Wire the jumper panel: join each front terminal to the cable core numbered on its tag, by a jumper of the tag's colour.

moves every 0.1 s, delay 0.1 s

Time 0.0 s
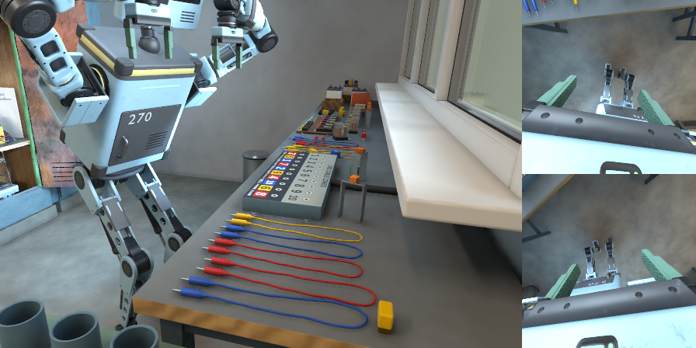C518 R428503506500600499445500417110e377478456 L473513575500600500445500417110e503483642

hold
R500497500e506504498 L500498500
R499491501e516508495 L499492500e505501494
R499484501e521506495 L499484501500500499500e507498491
R500478501500500499500e514494498 L500477500e504491492
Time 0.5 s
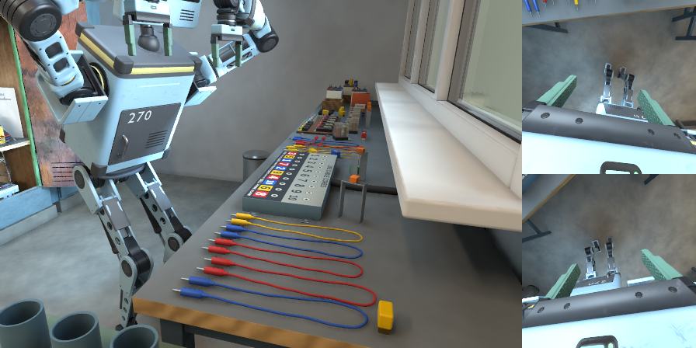C518 R427500507500600499445500416110e381479456 L472510575501600500445500417110e503483641

R499473501499500499500e505482503 L499472500e501486493
R498474501e499478504 L498474501e500485495
R499478500e497479503 L499479501500500499500e499485498
R500480500e496480503 L500480500e498484500
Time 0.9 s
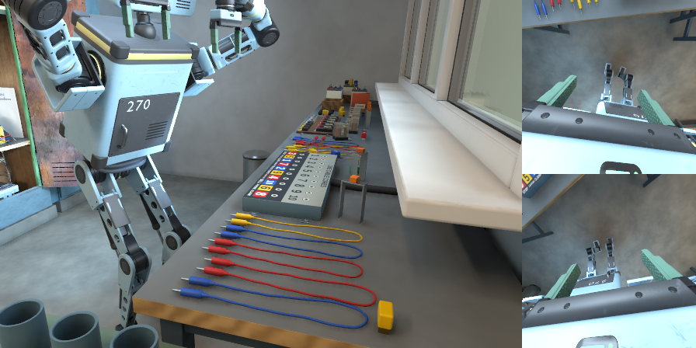C518 R427489507501600498445500417110e384474456 L472499576501600500445501416110e504477638

R500482500e496481503 L500481500e498485500
R499484500e496482502 L500483501500500500500e498485501
R499480501500500499500e495480503 L500480500e496483502
R500480501e494480504 L500481500e495483502
